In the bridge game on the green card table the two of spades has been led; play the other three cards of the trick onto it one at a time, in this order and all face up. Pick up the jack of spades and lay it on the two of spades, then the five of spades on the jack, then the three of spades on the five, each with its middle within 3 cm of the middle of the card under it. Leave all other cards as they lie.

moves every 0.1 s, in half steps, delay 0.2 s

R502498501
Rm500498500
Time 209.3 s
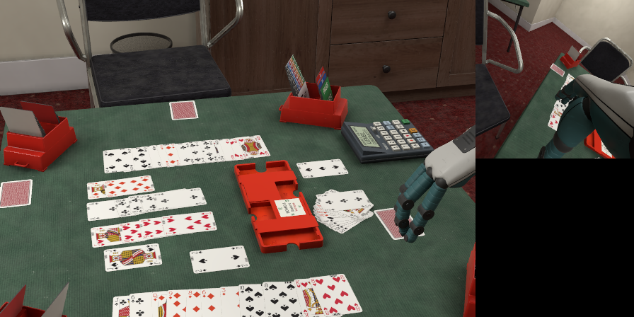C531 R570640443500600500402500481096t515488623i521606624m504606625r487607622e623513503

Ri498500500m500481499r500489501
Ri496500500m500456485r500458494
Ri495500500m502444462r502436467
Rm502457456r503448447
Ri498500500m502481468r502476456
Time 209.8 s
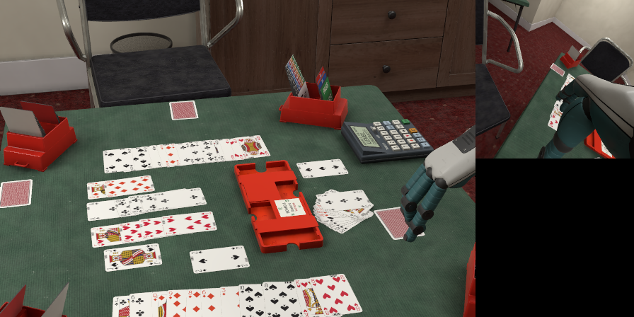C531 R570640443500600500402500481076t515488623i517605624m505553601r488551604e623513503

Rm501495486r501496478
Rm500499494r500499493
Rt500501500i499499500m500500495r500500495
R493498505t500512501i499489501
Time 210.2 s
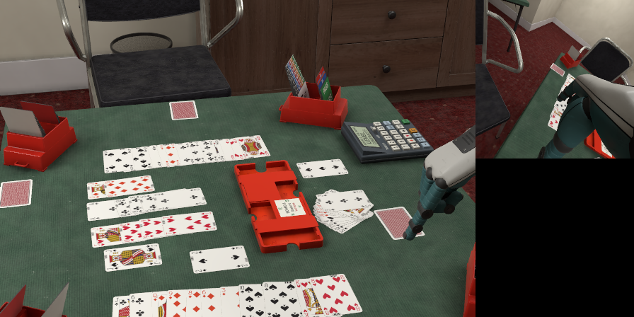C531 R570640443500600500402500481072t515488623i516605624m506543578r490540570e623513503

R479500508t500512501
R460502515500498500500t500514500i500487498
R446506522t500506499i500494499
R430508529499498502500t500505498i500495498
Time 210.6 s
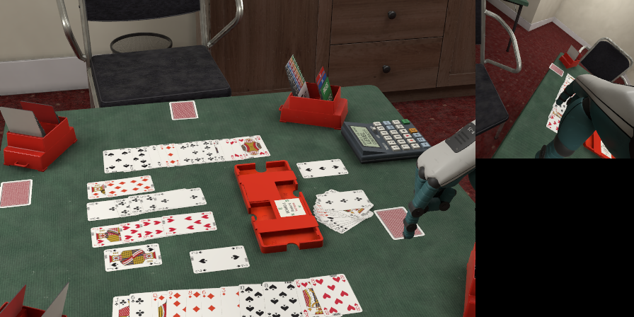C531 R564641445500600500402500480050t515502624i515591624m506544574r490540566e621513503

R416508532499498502500t500505500i500495500r500500499
R409510534499498502500t500510501i501490500m500500497r500500497
R405512536500498503500t500500499i500501499m501500500r501500500
R407510536500496503500t499497498m500500501r500500501
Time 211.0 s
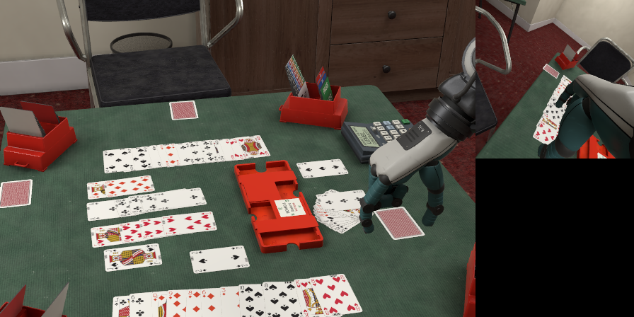C531 R548643451500600500402500479042t515508624i515585624m506544574r490540565e613516504

R406510537t498495498
R406510537499496502500t497498499i500502500
R406510534
R406510534499498502500
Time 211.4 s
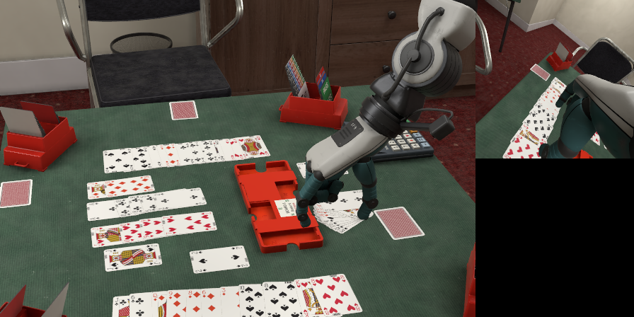C531 R529646458499600500403499477045t514506622i515589622m506544575r490540566e603521505

R406510534499498502500
R407510536500496503500
R405508536
R417506531499498502500
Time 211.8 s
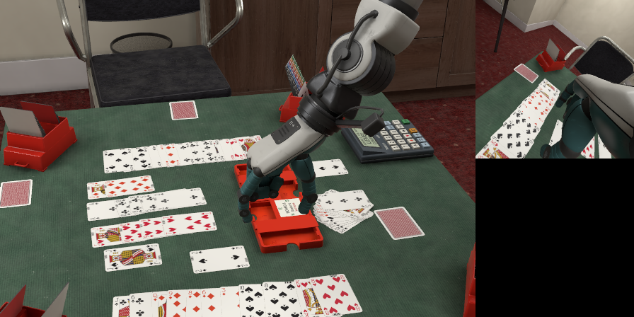C531 R509649466498600500403498475045t512506622i515588623m506544575r490540566e592527507

R432504526
R450502517500498500500
R464500511
R479500508
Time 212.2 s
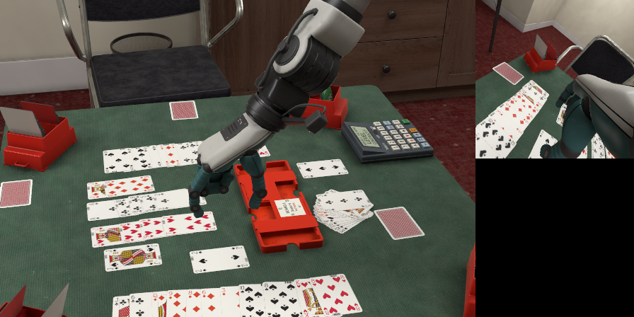C531 R493651471498600500404498473045t512506622i515588623m506544575r490540566e580533515

R493498502499500502500
hold
hold
hold
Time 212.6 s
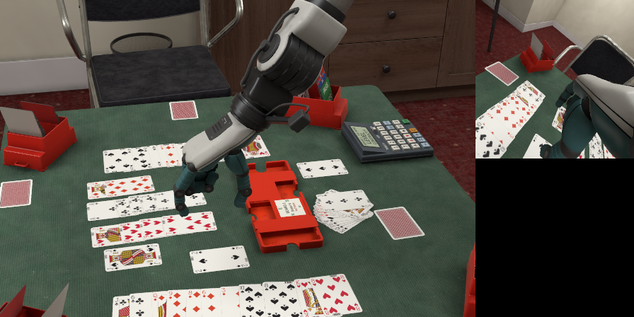C531 R491652472498600499404498473045t512506622i515588623m506544575r490540566e578534517

hold
hold
R504494498
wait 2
R503498500
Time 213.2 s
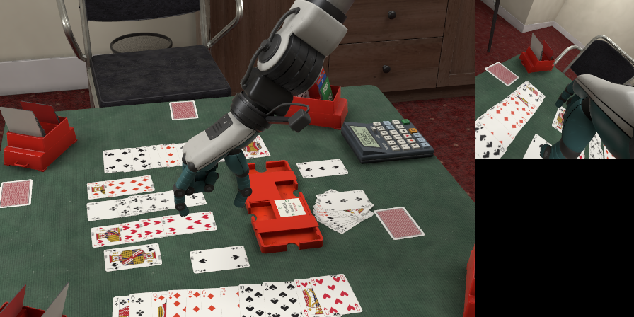C531 R491651472498600499404498473045t512506622i515588623m506544575r490540566e578534517

hold
Ri505501502m500494501
Ri506501502m500499506
Ri507519497m499504511
Rm499505511
Ri502519496m499506511
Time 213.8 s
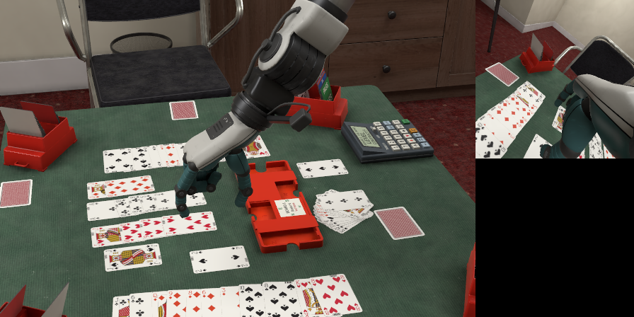C531 R491651472498600499404498473045t512506622i520590624m506541578r490540566e578534517

Ri501512496m500507511
Ri500509497m500508510
Ri500509497m500509510
Ri500506498m500510509
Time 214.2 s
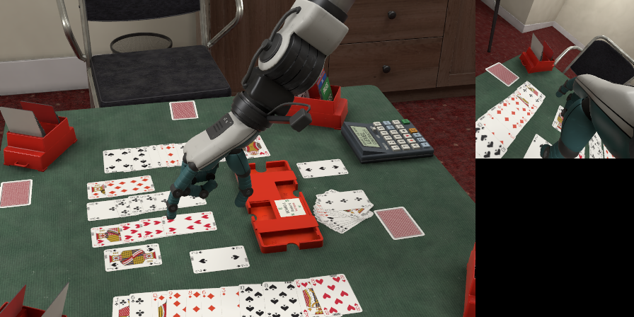C531 R491651472498600499404498473060t512506622i523613619m505549593r490540566e578534517

Ri500505498m500511509
Ri501506497m500512508
Rm500513507
Ri500504497m500514506
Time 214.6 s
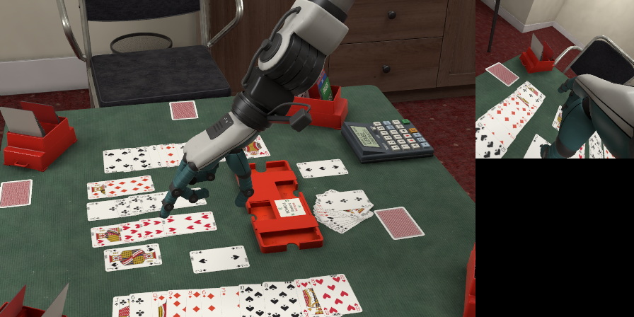C531 R491651472498600499404498473071t512505621i523621616m505562605r490540566e578534517

Ri500501499m499515505
Ri500501499m499512505
Rm500509504
R502496501m500506504
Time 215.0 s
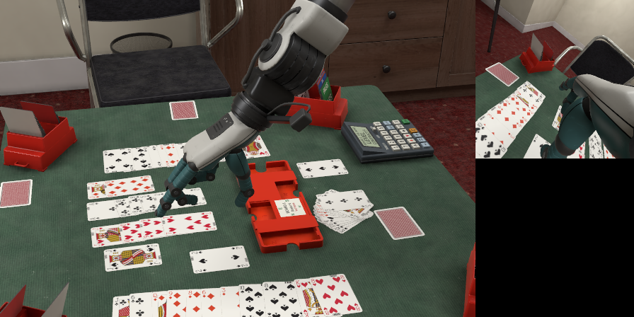C531 R491651472498600499404498473082t512506622i524626613m504579613r490540566e578534517

Rm500505504
Rm500505503
Rm500505503
Rm500506503
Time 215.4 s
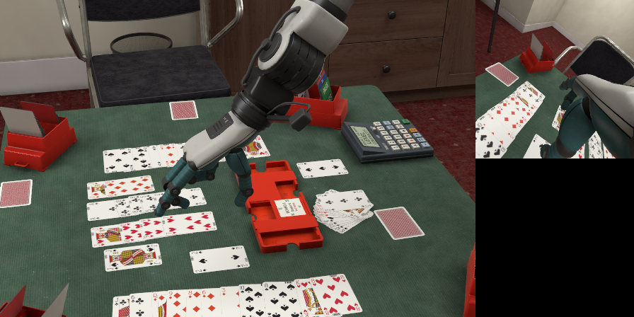C531 R491651472498600499404498473086t512506622i524626613m504588618r490540566e578534517

R496500505m500505503
R482506508m500505502
R463512515500498500500m500506502
R443516522m500506502
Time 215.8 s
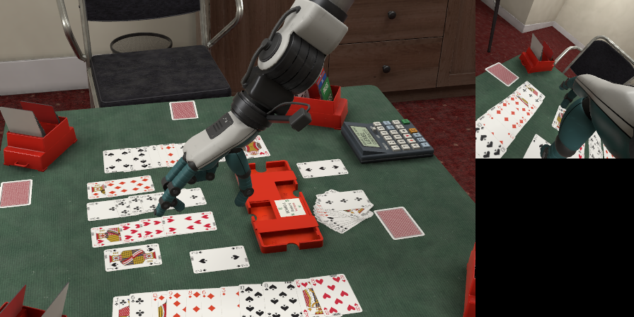C531 R491651473498600499404498473090t512505622i524626613m504595622r490540566e577535518

R430522529499498502500m500506502
R414530534500496503500m500506502
R413530533m500504501
R427524529499498502500
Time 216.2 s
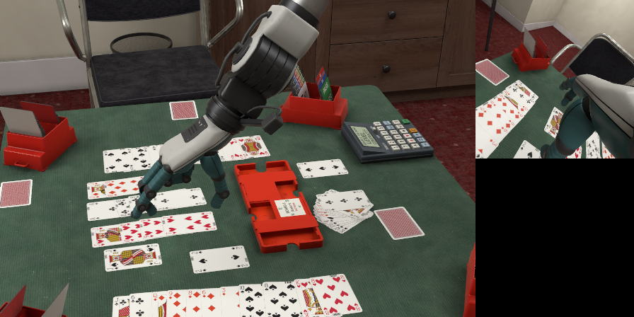C531 R476657478497600500404497471094t512505622i524626613m504603625r490540566e565545528

R446514519
R461510514499498502500
R475506510
hold
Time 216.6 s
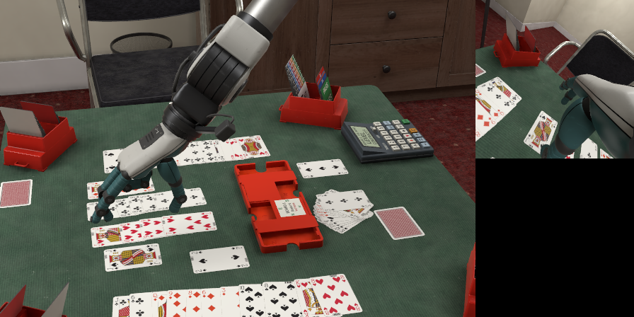C531 R464661483497600499405497470095t512505622i524626613m504605625r490540566e556557537

R498498499
hold
hold
R503496500
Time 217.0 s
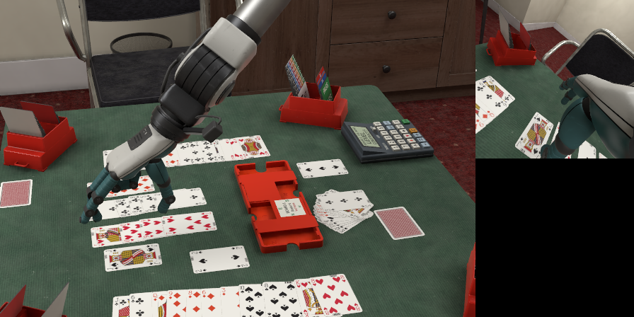C531 R461662484497600499405497470095t512505622i524626613m504605625r490540566e555558538

hold
R503496497
R503496497
hold
hold
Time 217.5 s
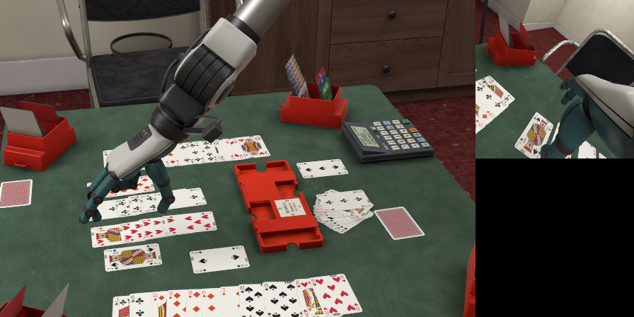C531 R461662483497600499405497470095t512505622i524626613m504605625r490540566e556558538

R502510501
R503524503
R503542503
R502550501502498501500e488534489
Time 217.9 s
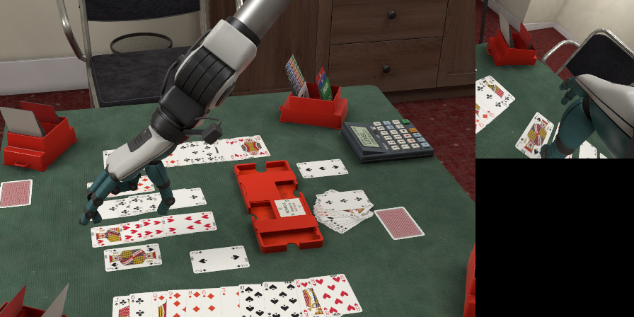C531 R461666484497600499405497469095t512505622i524626613m504605625r490540566e555559537

R502550501e489536491
R502540501e492530488
R503526500e495522488
R503522500e495518490
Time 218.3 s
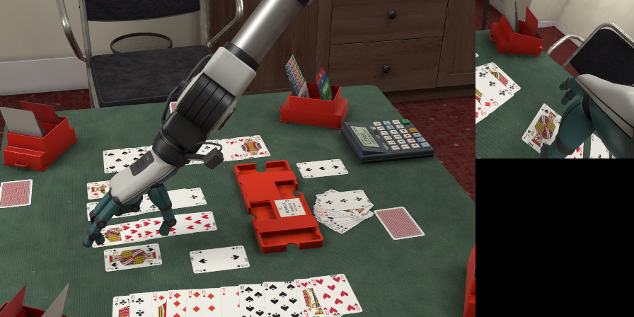C531 R461676484497600500405497469095t512505622i524626613m504605625r490540566e553565535

R503516500500500500500e497516492
R502514501e497514492
R500512500e498514493
R501512498e498514493
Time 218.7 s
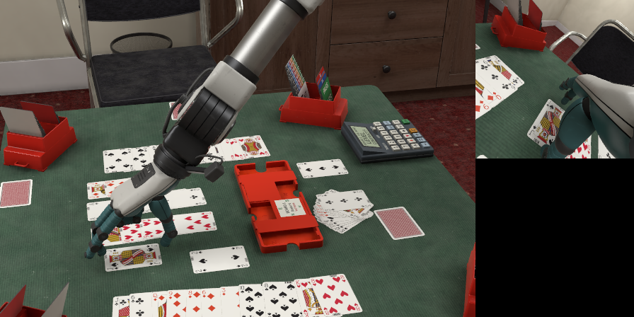C531 R461679484497600500405497469095t512505622i524626613m504605625r490540566e553568533

R503512497e498514493
R503510500e497512495
R502510501e498510496
R502510501e498510493
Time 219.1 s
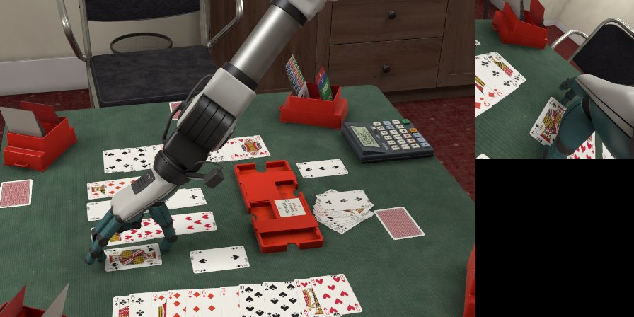C531 R461681484497600500405497469096t511505621i524626613m504605625r490540566e553570532

Re501508490
hold
hold
R502512501m500499500
R502514501
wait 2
Rm500485500
Rm500483501
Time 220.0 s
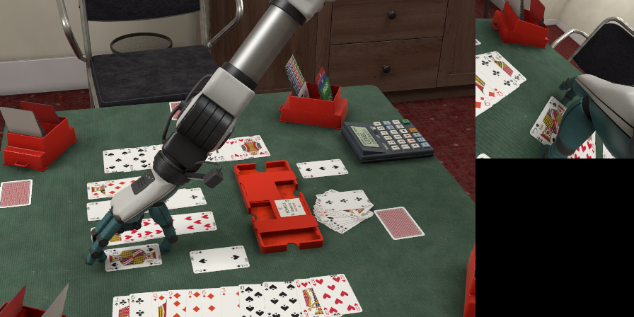C531 R461681484497600500405497469095t512505621i524626613m504605625r490540566e552570533

Rm500486501
Rm500497501
Rt500500501m500502500
Rt500499500m500503500
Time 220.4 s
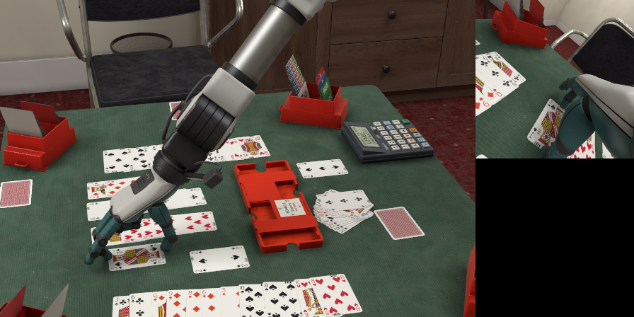C531 R461681484497600500405497469091t512504621i524626613m504595625r490540566e553570532

Rt500498500m500504500
hold
hold
Rm500485500
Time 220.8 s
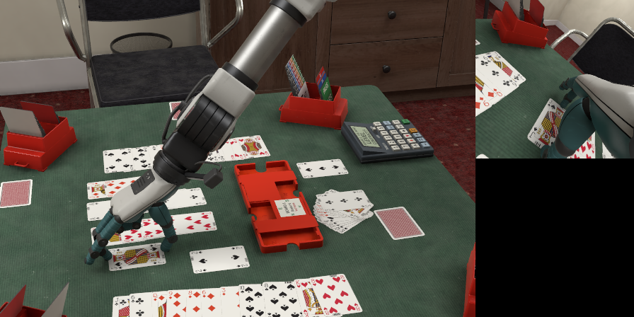C531 R461681484497600500405497469092t512504621i524626613m504596625r490540566e553570532

Rm500484500
hold
Rm500495501
Rm500497501
Rm500498501
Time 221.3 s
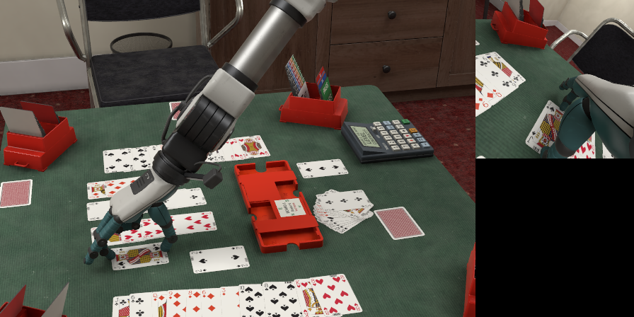C531 R461681484496600499405496469090t512503620i524626613m504588625r490540566e553570532

Rt500498500
Rm500499501
Rt500497500m500500501
Rt500497500
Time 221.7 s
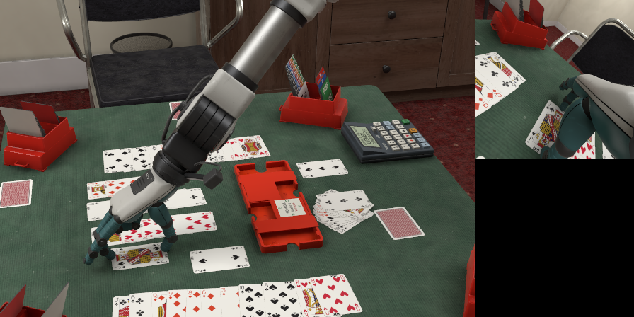C531 R461681484496600499405496469090t512503620i524626613m504588625r490540566e553570532

Rt500496500m500501501
Rm500502501
hold
hold
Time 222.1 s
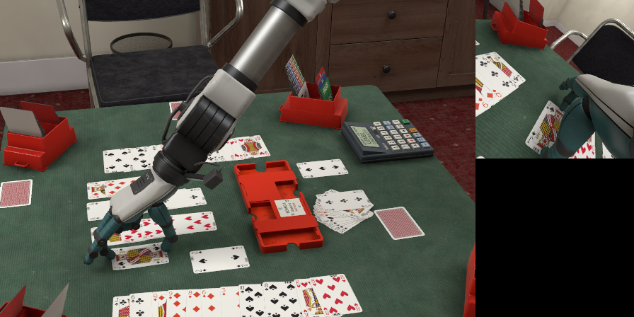C531 R461681484496600499405496469091t512502620i524626613m504588625r490540566e553570531

hold
R509514502
hold
hold
hold
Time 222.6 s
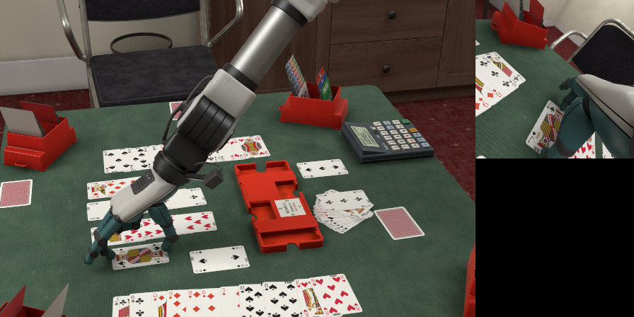C531 R461681484496600499405496469091t512502620i524626613m504589625r490540566e553570531

R509514502
hold
R509514502
hold
R509516502
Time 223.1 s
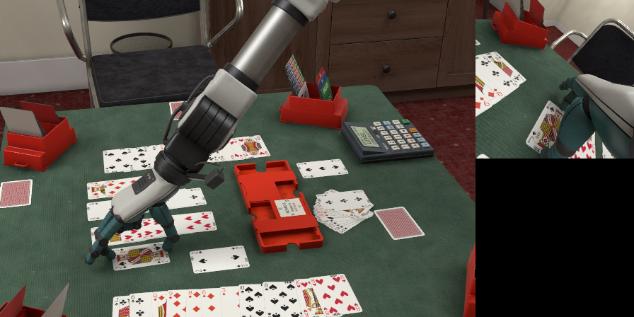C531 R461681484496600499405496469092t512502620i524626613m504590625r490540566e553569531

hold
R509516502
hold
hold
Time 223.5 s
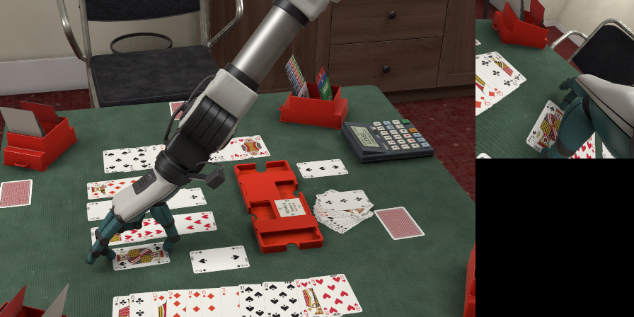C531 R462681484496600499405496469092t512502620i524626613m504592625r490540566e553569530

hold
Rm500485500
hold
hold
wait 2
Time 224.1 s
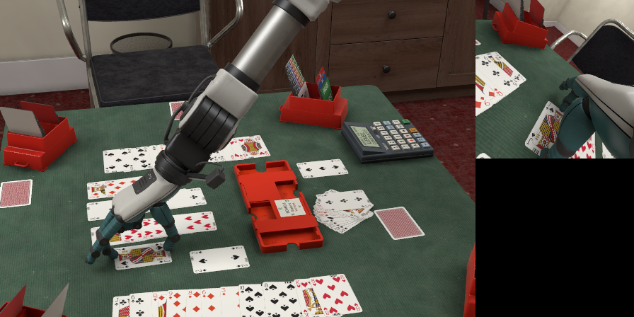C531 R461681484496600499405496469091t511500620i524626613m503585625r490540566e554569530

hold
hold
hold
hold
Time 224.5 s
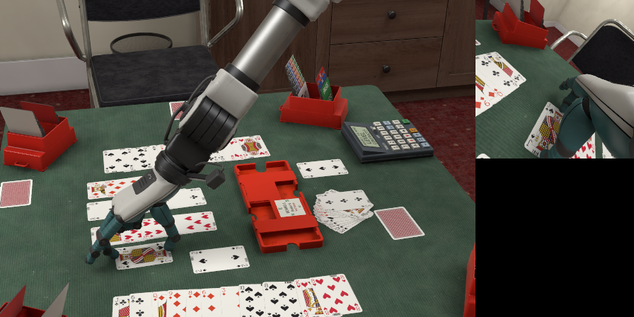C531 R461681484495600499405495469091t511499620i524626613m503585625r490540566e554569530

hold
R510514504
hold
hold
R511514502
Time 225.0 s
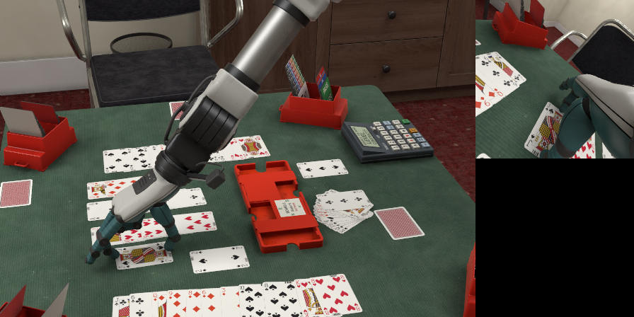C531 R462681484496600499405496469091t511499620i524626613m503584625r490540566e554569529

hold
hold
R509512502
hold
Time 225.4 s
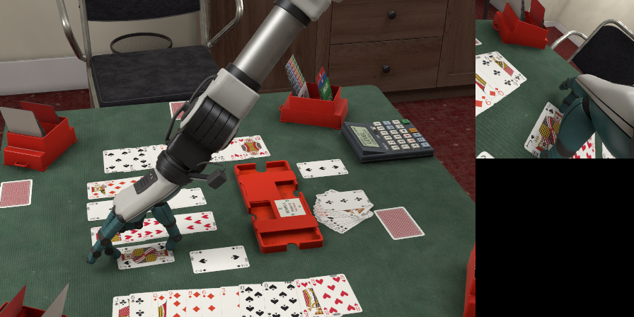C531 R462681484495600499405496468091t511499620i524626613m503584625r490540566e554568529

hold
Rm501487500
hold
hold
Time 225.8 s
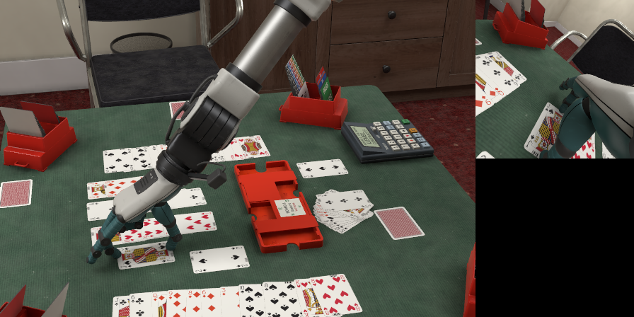C531 R462681484495600499405496468091t511498620i524626613m504583625r490540566e554568529

Rt500501500m500491500
Rm500492499
hold
hold
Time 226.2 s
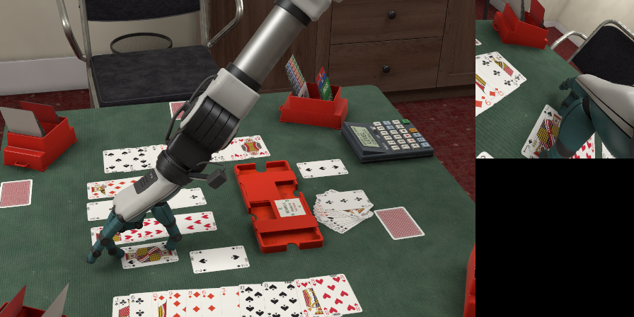C531 R462681484495600499405495468089t512498620i524626613m504578626r490540566e554568529

Rt500499500m500494500
Rt501500500m500494500
hold
hold
